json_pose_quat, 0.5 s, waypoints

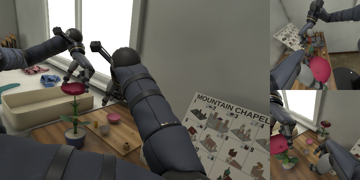R 432 39 251, -26 37 -89, 82 58 0, 18, tips 15 23 124, 15 70 126, 6 44 74, -10 40 66, -21 39 59. L 350 165 267, -40 -26 -88, -55 83 0, 66, tips 15 7 124, 15 -102 125, 6 -45 62, -10 -42 56, -22 -42 51. Camera 200 -467 503, 52 78 -35, 85 -52 11
{"right": {"position": [0.432, 0.039, 0.251], "rotation": [0.208, -0.448, -0.863, -0.107], "gripper": 0.018, "thumb": [0.015, 0.023, 0.124], "index": [0.015, 0.070, 0.126], "middle": [0.006, 0.044, 0.074], "ring": [-0.010, 0.040, 0.066], "little": [-0.021, 0.039, 0.059]}, "left": {"position": [0.350, 0.165, 0.267], "rotation": [0.234, 0.279, -0.929, 0.071], "gripper": 0.066, "thumb": [0.015, 0.007, 0.124], "index": [0.015, -0.102, 0.125], "middle": [0.006, -0.045, 0.062], "ring": [-0.010, -0.042, 0.056], "little": [-0.022, -0.042, 0.051]}}

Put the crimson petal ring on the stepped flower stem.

{"right": {"position": [0.432, 0.040, 0.251], "rotation": [0.207, -0.448, -0.863, -0.107], "gripper": 0.019, "ring": [-0.010, 0.040, 0.065], "little": [-0.021, 0.039, 0.058]}, "left": {"position": [0.351, 0.166, 0.245], "rotation": [0.235, 0.279, -0.928, 0.071], "gripper": 0.051, "thumb": [0.015, -0.003, 0.125], "index": [0.015, -0.091, 0.127], "ring": [-0.010, -0.041, 0.057], "little": [-0.021, -0.042, 0.051]}}
